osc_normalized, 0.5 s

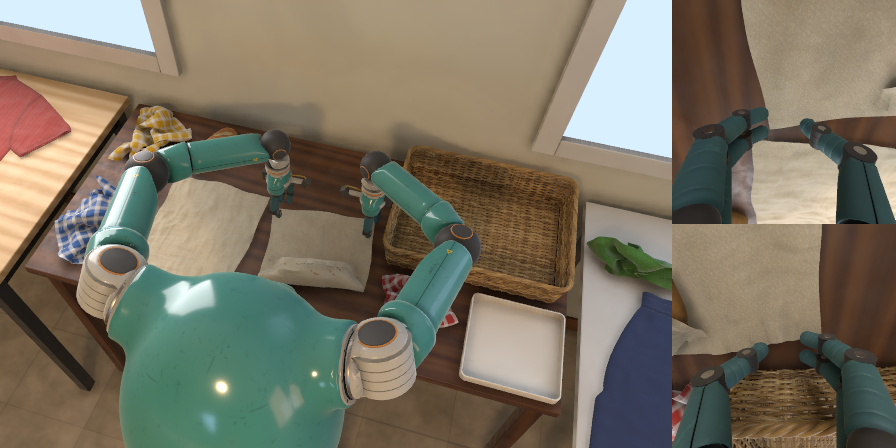R 548 -113 809, 0 -1 -100, 100 3 0, 34, tips 0 -26 145, 12 26 147, -12 25 147. L 537 130 814, 0 0 -100, -100 0 0, 34, tips 0 26 146, 12 -25 147, -12 -25 147. Base. Camera -331 -261 2050, 56 15 -81, 29 -96 2

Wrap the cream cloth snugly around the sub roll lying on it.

[0.132, 0.086, -0.167, 0.003, -0.023, 0.215, 0.45, 0.000, 0.000, 0.000, 0.000, 0.000, 0.000, 0.000, 0.000, 0.000, -0.039, 0.043, -0.180, 0.002, -0.029, 0.215, 0.45, 0.000, 0.000, 0.000, 0.000, 0.000, 0.000, 0.000, 0.000, 0.000, 0.000, 0.000, 0.000]
